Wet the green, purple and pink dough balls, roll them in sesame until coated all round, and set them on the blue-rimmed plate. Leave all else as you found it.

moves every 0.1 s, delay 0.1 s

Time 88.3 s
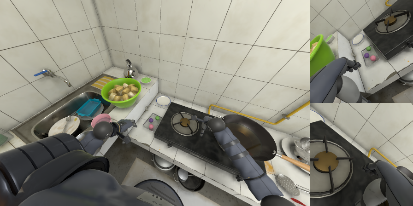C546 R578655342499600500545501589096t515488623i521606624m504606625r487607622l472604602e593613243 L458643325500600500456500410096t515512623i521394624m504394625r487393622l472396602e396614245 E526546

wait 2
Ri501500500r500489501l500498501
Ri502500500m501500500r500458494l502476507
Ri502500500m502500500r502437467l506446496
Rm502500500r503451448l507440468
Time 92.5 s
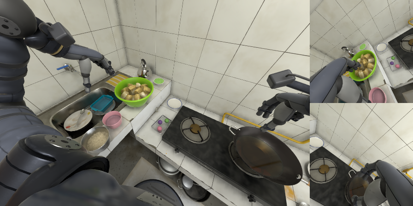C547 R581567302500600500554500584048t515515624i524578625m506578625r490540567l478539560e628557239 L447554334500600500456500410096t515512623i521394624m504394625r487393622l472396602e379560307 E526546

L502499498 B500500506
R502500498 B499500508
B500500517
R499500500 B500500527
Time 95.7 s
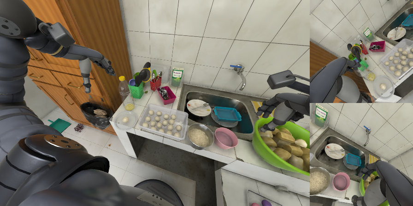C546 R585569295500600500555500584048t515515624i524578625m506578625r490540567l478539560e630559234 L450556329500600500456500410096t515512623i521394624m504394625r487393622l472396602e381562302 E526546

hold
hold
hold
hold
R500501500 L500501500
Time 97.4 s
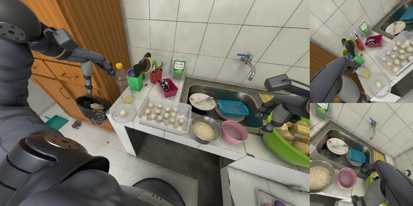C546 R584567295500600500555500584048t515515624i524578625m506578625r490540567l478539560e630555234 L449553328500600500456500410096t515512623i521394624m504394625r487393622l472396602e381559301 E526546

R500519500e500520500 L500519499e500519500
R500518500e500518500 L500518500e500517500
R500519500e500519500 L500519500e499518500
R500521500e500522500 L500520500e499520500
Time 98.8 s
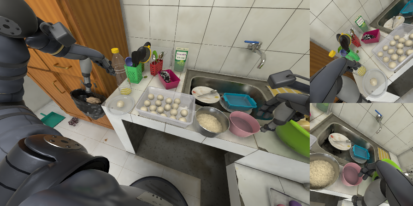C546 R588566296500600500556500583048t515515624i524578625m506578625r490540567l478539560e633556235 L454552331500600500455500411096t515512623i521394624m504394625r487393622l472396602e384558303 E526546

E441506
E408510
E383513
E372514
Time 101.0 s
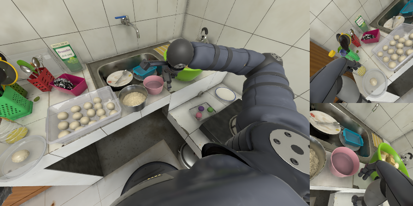C553 R514585347511599500491501600048t515515624i524578625m506578625r490540567l478539560e591552330 L389552258500600500541500409096t515512623i521394624m504394625r487393622l472396602e366557186 E476552

R543525499498509495500
R544522498498509496500
R545522498499508496500
R545522500499507497500
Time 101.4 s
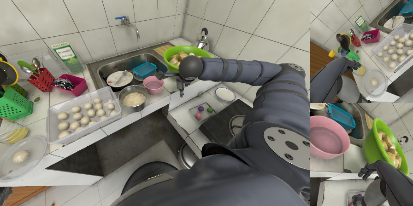C553 R533598347518598495506504600048t515515624i524578625m506578625r490540567l478539560e604555319 L389552258500600500541500409096t515512623i521394624m504394625r487393622l472396602e366558187 E476552

R544523502500505498500
R543525504501504498500
R541526505502504498500
R540527507503503499500
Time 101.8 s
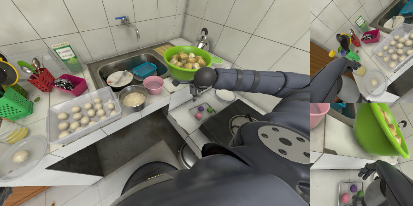C553 R553608348521597493515504599048t515515624i524578625m506578625r490540567l478539560e617553303 L389552258500600500541500409096t515512623i521394624m504394625r487393622l472396602e366558187 E476552

R539529510504502499500
R538530511505501499500
R538530510505500500500
R538530509505500500500
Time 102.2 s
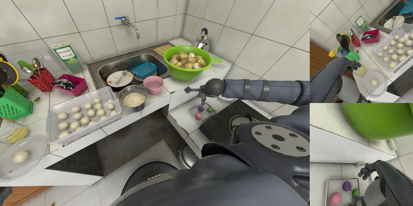C553 R571621352523597497518498598048t515515624i524578625m506578625r490540567l478539560e623549291 L389552258500600500541500409096t515512623i521394624m504394625r487393622l472396602e366558187 E476552

R539528506506501500500
R538525502506501500500e505494485
R533519498504501500500
R525512496503501500500
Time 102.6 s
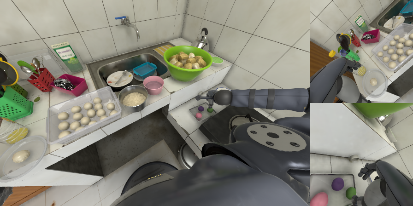C553 R588634355523597505519490598048t515515624i524578625m506578625r490540567l478539560e625545284 L389552258500600500541500409096t515512623i521394624m504394625r487393622l472396602e366558187 E476552

R514506497
R504502499
R501500500
hold
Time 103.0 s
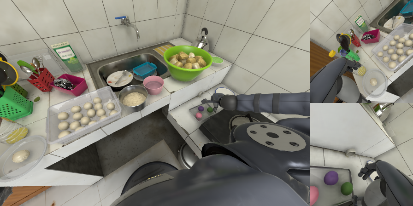C553 R595637354523597508520488597048t515515624i524578625m506578625r490540567l478539560e626544282 L389552258500600500541500409096t515512623i521394624m504394625r487393622l472396602e366558187 E476552

R500501500
R500508501
R501516502
R502524502
R502527502
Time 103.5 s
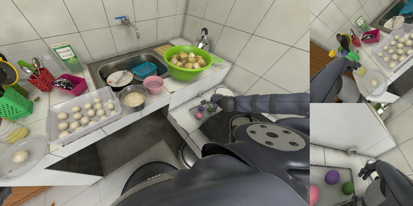C553 R595640355523597507520488597048t515515624i524578625m506578625r490540567l478539560e625545284 L389552258500600500541500409096t515512623i521394624m504394625r487393622l472396602e366558187 E476552

R502525502
R502520501
R501511500
R500503500
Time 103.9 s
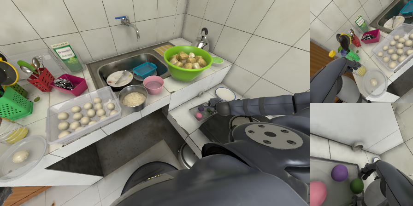C553 R596651355523597507520488597048t515516624i524578625m506578625r490540567l478539560e623550290 L389552258500600500541500409096t515512623i521394624m504394625r487393622l472396602e366558186 E476552

hold
hold
Rt509503500i497491500m498490500r500498494l501499495
Rt513516500
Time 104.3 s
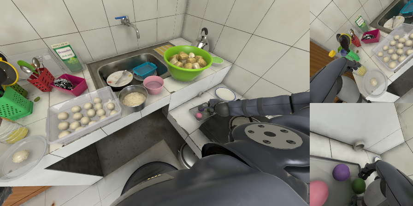C553 R596652356523597507520488597047t515516624i524578625m506578625r490540566l478539560e623550291 L389552258500600500541500409096t515512623i521394624m504394625r487393622l472396602e366558187 E476552

Rt516521498i498491500m499491500r500498494l501499496
Rt512517498i500494500
Rt505510498
Rt496506499
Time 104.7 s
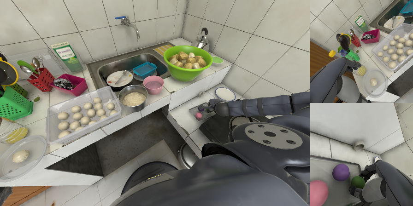C553 R596652356523597507520488597021t532532624i521570626m504567625r490538560l479538555e623550291 L389552258500600500541500409096t515512623i521394624m504394625r487393622l472396602e366558187 E476552

Rt489505500r500500499
hold
hold
hold
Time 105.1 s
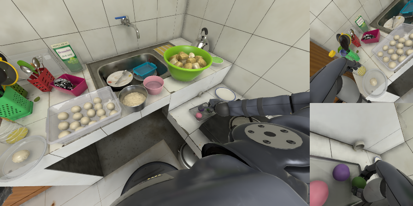C553 R596652355523597507520488597020t523533625i521569626m504568625r490538559l479538554e623550291 L389552258500600500541500409096t515512623i521394624m504394625r487393622l472396602e366558186 E476552

hold
R499492500
R498483499
R498475499
R497472499
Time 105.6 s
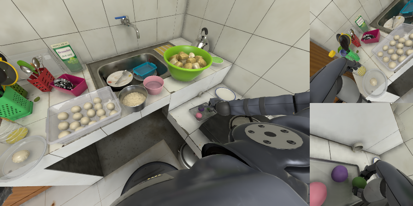C553 R596648355523597507520488597020t522534625i521569626m504568626r490538559l479538554e624548289 L389552258500600500541500409096t515512623i521394624m504394625r487393622l472396602e366558186 E476552

R497475500
R498481500
R499489499
hold
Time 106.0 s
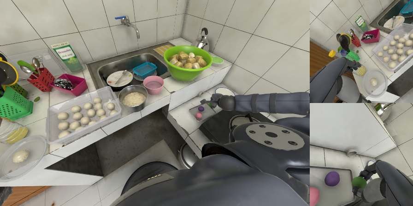C553 R595638355523597507520488597019t522534625i521569626m504568625r490538559l479538554e625544283 L389552258500600500541500409096t515512623i521394624m504394625r487393622l472396602e366558187 E476552

R500500500
hold
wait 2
R493489499
R485478499499499499500
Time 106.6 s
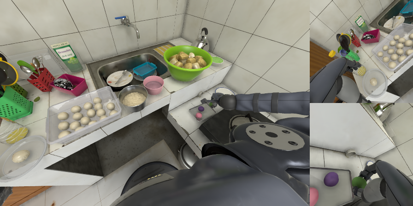C553 R595637355523597507520488597019t522535625i521568626m504568625r490538559l479538554e626544283 L389552258500600500541500409096t515512623i521394624m504394625r487393622l472396602e366558186 E476552

R473472498499497497500
R462470496498496496500
R456472495496496496500
R453475494496496496500
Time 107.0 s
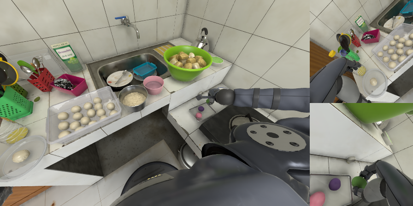C553 R583626354526596507516489598018t522535625i521568626m504568625r490538559l479538554e625544284 L389552258500600500541500409096t515512623i521394624m504394625r487393622l472396602e366558187 E476552

R451478494496496495500
R450480493495496495500
R450481493495495495500
R450481493495494494500e467519550
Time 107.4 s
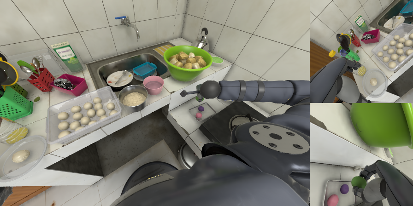C553 R562615351532595502509495599018t522535624i521568626m504568625r490537559l479538554e619553299 L389552258500600500541500409096t515512623i521394624m504394625r487393622l472396602e366558187 E476552

R452478493496492494500e464513547
R455473495498491496500e461505541
R459467498499490498500e466500533
R463462502501489499500e468494527
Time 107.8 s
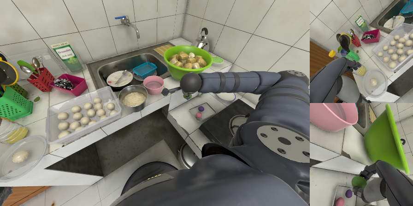C553 R541605347539592501497500600018t522535624i521568626m504568625r490537559l479538554e604559319 L389552258500600500541500409096t515512623i521394624m504394625r487393622l472396602e366558186 E476552

R464463506502489500500e473487523
R463464510502488502500e475476519
R460469514501488503500e475474516 Le500500501
R458476517500489503500e472484516
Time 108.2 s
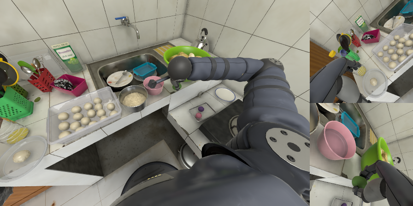C553 R524589350538592510480498598018t522535624i521568626m504568625r490537559l479538554e591553329 L389553258500600500541500409096t515512623i521394624m504394625r487393622l472396602e366559187 E476552

R456486519499491503500e469492516 Le500500498
R456497520498492503500
R463504518498494502500
R472508514498496501500
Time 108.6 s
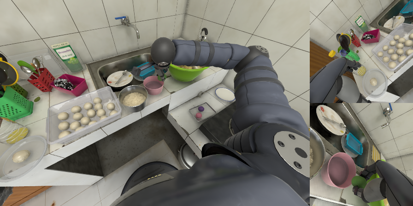C553 R505582358533593514466498594018t522535624i521568626m504568625r490538559l479538554e577548336 L389552258500600500541500409096t515512623i521394624m504394625r487393622l472396602e366558186 E476552

R486506507
R496502502
hold
hold
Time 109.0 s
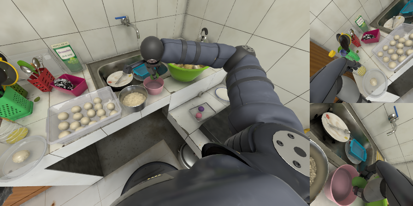C553 R497584362532594513462500593017t522535624i521568626m504568625r490537559l479538554e571549338 L389552258500600500541500409096t515512623i521394624m504394625r487393622l472396602e366558186 E476552

R501512501502500496500
R502524502503500491500
R503531502504500490500
R503531502504500492500e492509502
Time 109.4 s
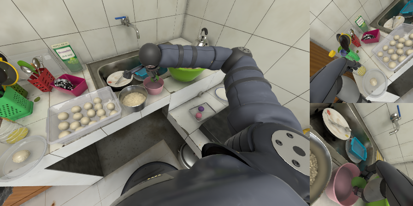C553 R497589363538591515462500593017t522535624i521568626m504568625r490538559l479538554e569551339 L389552258500600500541500409096t515512623i521394624m504394625r487393622l472396602e366558186 E476552

R502528501502500495500
R502522501501500497500
R501516500
R500509499500499501500
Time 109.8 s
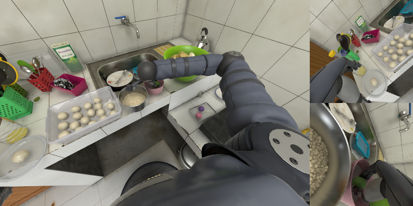C553 R499601364546587519462500593017t522536624i521568626m504568625r490538559l479538554e567555340 L389552258500600500541500409096t515512623i521394624m504394625r487393622l472396602e366558186 E476552

R499502499497500507500
R499498499494500513500
R498498499493500516500
R497498499494500517500
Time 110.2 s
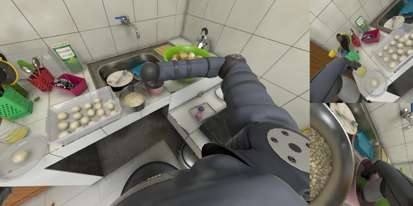C552 R497605366537592515463500593017t522536624i521568626m504568625r490538559l479538554e569559340 L387553262500600500540500408096t515512623i521394624m504394625r487393622l472396602e363559190 E476552

R496499498494500516500
R496499498493500516500e521502491
R497499499493500516500e521501490
R497499499494500516500
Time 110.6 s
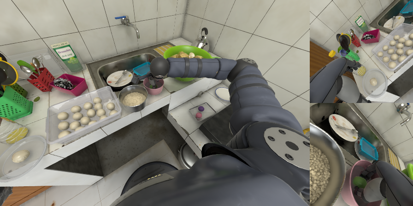C553 R495603362513599505462500593017t522536624i521568626m504568625r490537559l479538554e580559335 L389552258500600500541500409096t515512623i521394624m504394625r487393622l472396602e366558186 E476552

R497500498494500516500
R497500498494500514500
R498500499496500509500
hold
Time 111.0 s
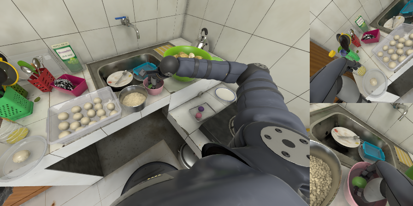C553 R493603361490599496462500593017t522536624i521568626m504568625r490538559l479538554e588561330 L389552258500600500541500409096t515512623i521394624m504394625r487393622l472396602e366558187 E476552

hold
hold
Rt500492500i500501500m500505500
Rt499490500
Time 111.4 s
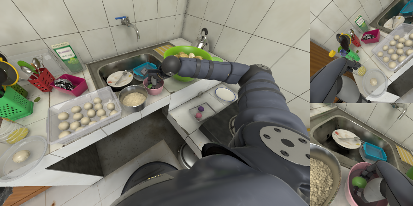C553 R493603361487599495462500593017t522536624i521568626m504568625r490537559l479538554e589561330 L389552258500600500541500409096t515512623i521394624m504394625r487393622l472396602e366558186 E476552

Rt499490500
hold
hold
hold
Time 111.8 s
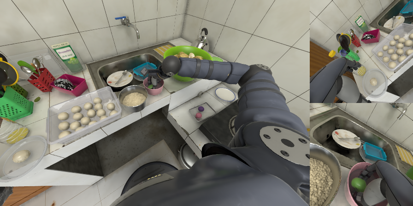C553 R493603361487599495462500593030t521525624i521568626m504573625r490538559l479538554e589561330 L389552258500600500541500409096t515512623i521394624m504394625r487393622l472396602e366558186 E476552

hold
hold
hold
R501497500501500497500
R503495501503500494500
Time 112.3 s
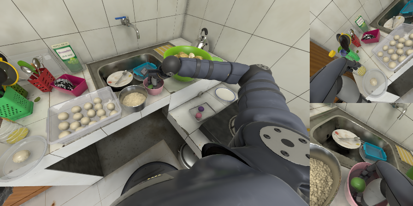C553 R493603361487599495462500593031t521524624i521568626m504573625r490537559l479538554e589561330 L389552258500600500541500409096t515512623i521394624m504394625r487393622l472396602e366558186 E476552

R503496501504500492500
R504497501504500490500
R505498502505500487500
R505499503506500484500
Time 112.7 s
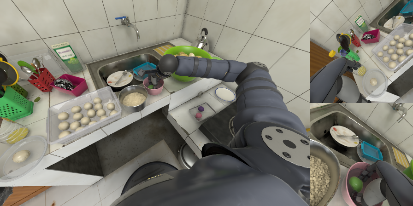C553 R495602361499600500462500593031t521524624i521569626m504573625r490537559l479538554e586560332 L389552258500600500541500409096t515512623i521394624m504394625r487393622l472396602e366558187 E476552

R505500502507500483500
R504501502507500483500e480492510
R504501502506500484500
R504500502506500485500
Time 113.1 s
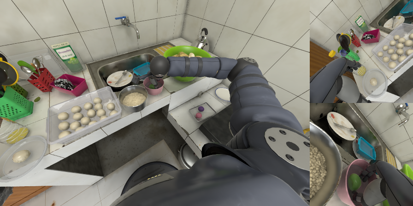C553 R498602363523597510462500593031t521524624i521569626m504573625r490537559l479538554e577557336 L389552258500600500541500409096t515512623i521394624m504394625r487393622l472396602e366558186 E476552

R504500501505500489500
R502500501503500493500
R501500500501500496500
hold
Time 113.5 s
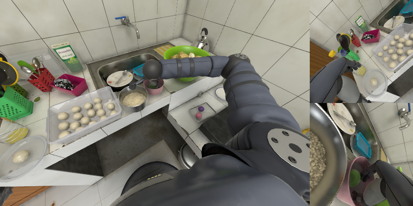C553 R500601364539590516462500593031t521524624i521569626m504573625r490537559l479538554e571556338 L389552258500600500541500409096t515512623i521394624m504394625r487393622l472396602e366558186 E476552

R500501500
hold
hold
hold
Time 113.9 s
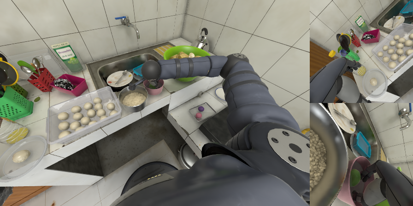C553 R500602364541590516462500593031t521524624i521569626m504573625r490537559l479538554e571556339 L389552258500600500541500409096t515512623i521394624m504394625r487393622l472396602e366558186 E476552

Rt500502501i500497500
hold
Rt500502500
hold
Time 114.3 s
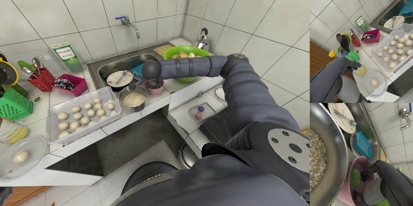C553 R500602364541590516462500593029t521526625i521566626m504573625r490537559l479538554e571556339 L389552258500600500541500409096t515512623i521394624m504394625r487393622l472396602e366558186 E476552

hold
hold
hold
hold
